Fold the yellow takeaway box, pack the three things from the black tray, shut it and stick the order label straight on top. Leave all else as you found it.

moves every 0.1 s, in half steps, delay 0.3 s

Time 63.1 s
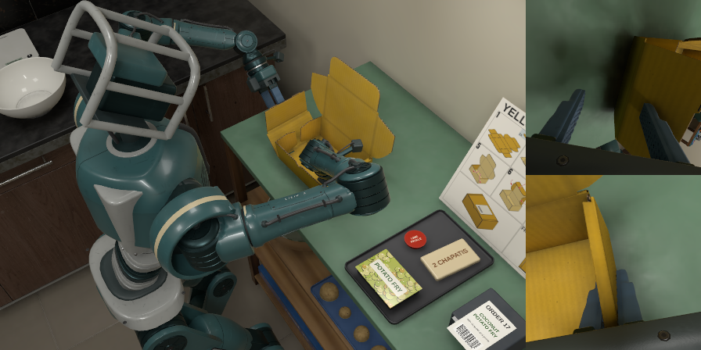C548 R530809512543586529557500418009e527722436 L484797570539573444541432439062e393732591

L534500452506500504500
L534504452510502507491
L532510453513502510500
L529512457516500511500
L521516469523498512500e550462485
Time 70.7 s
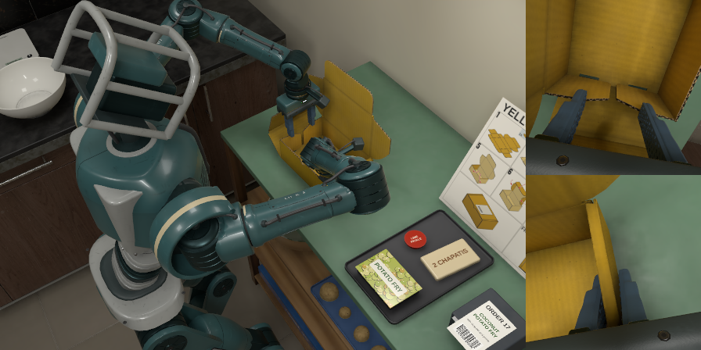C548 R531807512543586529556500417014e527721435 L498796553501600500417501444058e431718579

R505518502
R502522499 L498514501
R502526499
R502532499
R502536499
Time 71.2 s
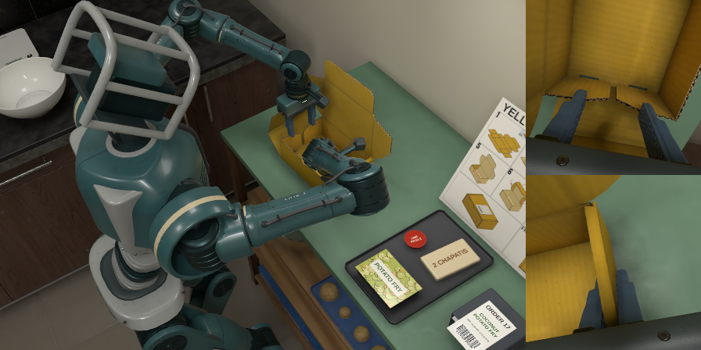C548 R533808512544585530557500418009e527722435 L498796553501600500417501444058e431718579

R502540499
R502544499e497522514
R502544499
hold
hold
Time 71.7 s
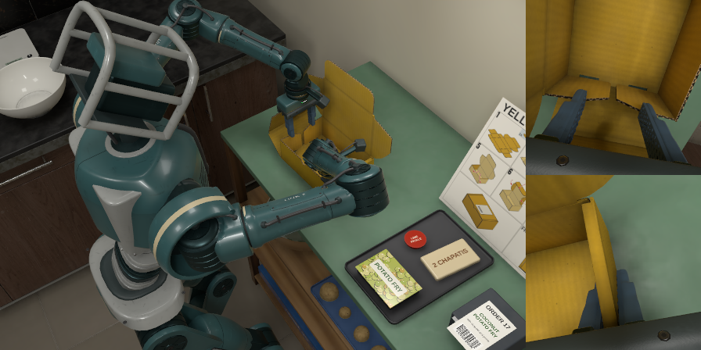C548 R532809512543586529557500418010e527723436 L498796553501600500417501444058e431718579

R504532500
R504522500
R504510500
R505502502
R503500503
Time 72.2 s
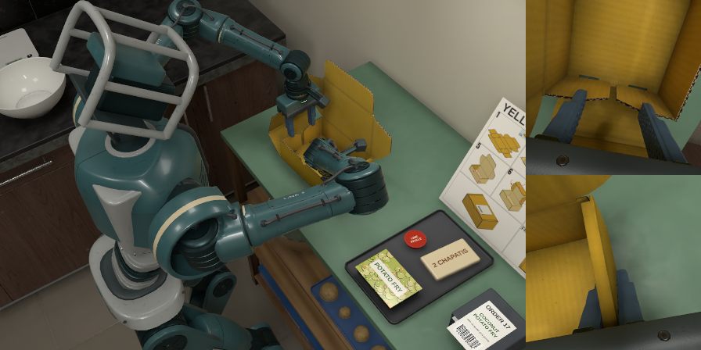C548 R532809512541586529557500418010e527723436 L498796553501600500417501444058e431718579

hold
hold
L496488500
L493462499499498503492
L493442499500490500500e487464499
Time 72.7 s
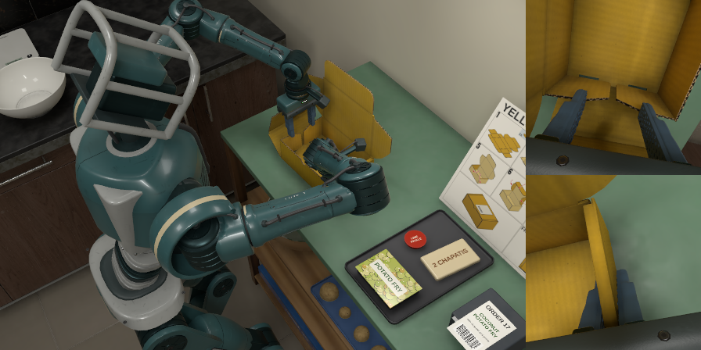C548 R532809512542586529557500418010e527722436 L498796553501600500417501444058e431718579

L492436501500480500500
L492440506498472501500
L490448511497466499500
L486464517495464498500
L484478522490464498500
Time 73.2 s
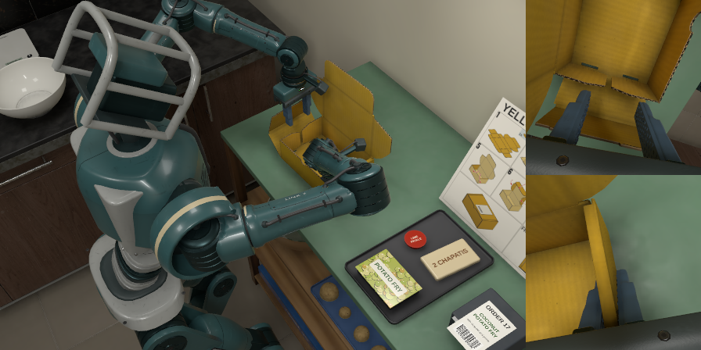C548 R533809512543585530557500418009e527723436 L496784553500600500424500436050e428712579

L483486527487466495500
L484490529487466495512e455498517
L482492530488466497500
L484496529488466497500
L484502529483466496500
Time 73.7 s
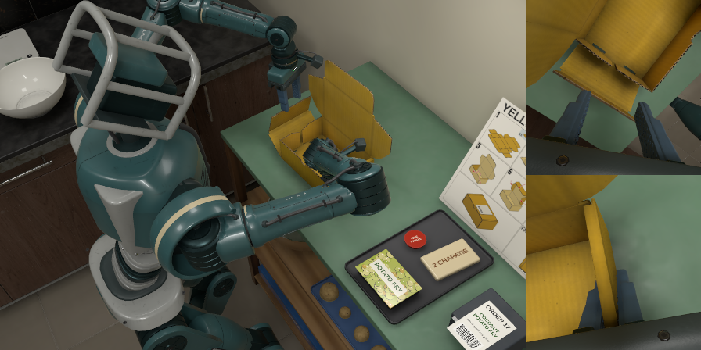C548 R533809512543585530557500418009e527723436 L492776558504600492448496414051e419710583

L484508529481468497500
L486512528481468497500
L485512526481468497500
L486512528482468499500
L486512528482468499500
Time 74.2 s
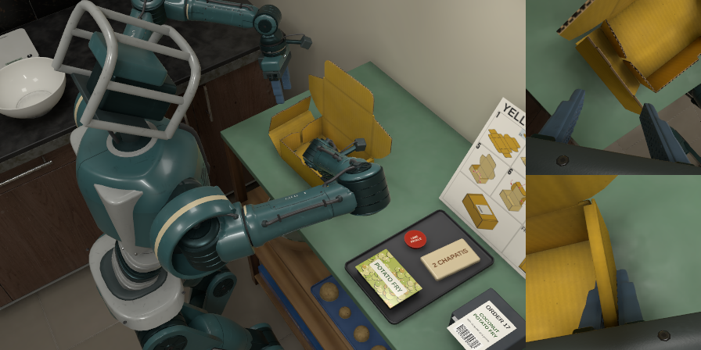C548 R533809512543585530557500418009e527723436 L487776566512597481477484404062e408712587

L487518525479470498500
L490522522478470499500
L495528518476470500500e480518504
L498534516476472500500
L497538514475474502500
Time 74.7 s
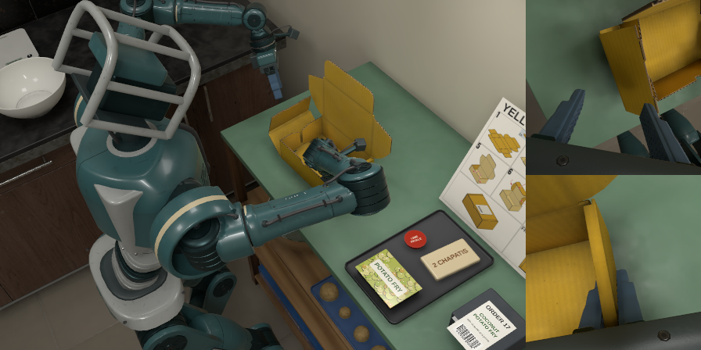C548 R533809512543585530557500418009e527723436 L483780573521592468505466406062e398718590

L499536513475474502500
L500536509474474500500
L501536502472474501500
L504538489472476501500
L505536482474480500500
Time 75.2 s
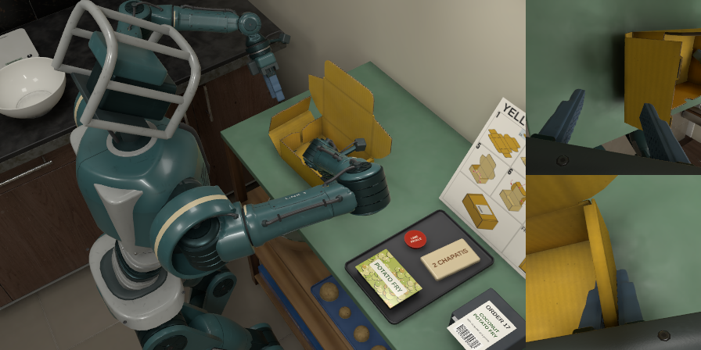C548 R533809512543585530557500418009e527722436 L483789577530584454529446421062e394724591

L503522486482488499500
L502508495
hold
hold
L513494481
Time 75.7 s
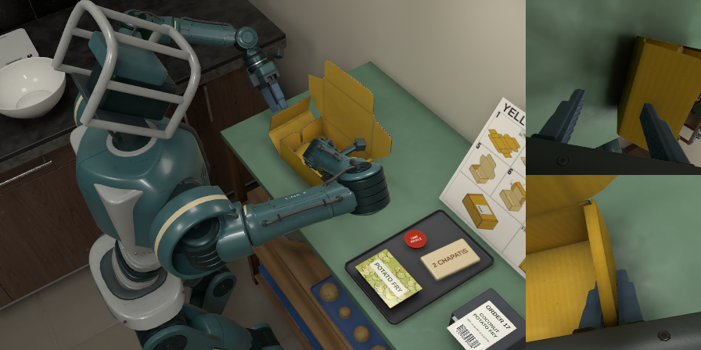C548 R533809512543585530557500418009e527722436 L483797574538573443541432440062e393731591

L526488460e518488501
L534488452e526486500
L532492453
L532496453501500502500
L532498453504500505491
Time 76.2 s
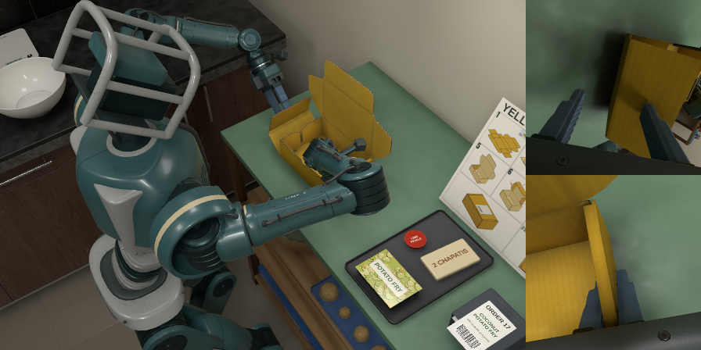C548 R533809512543585530557500418009e527722436 L487795568538573443541432439062e395730591

L532502453510500507500
L530506454512500508500
L528510459515500509500e552474488
L526512465517500510500e554468485
L517514475526498510500e549460483
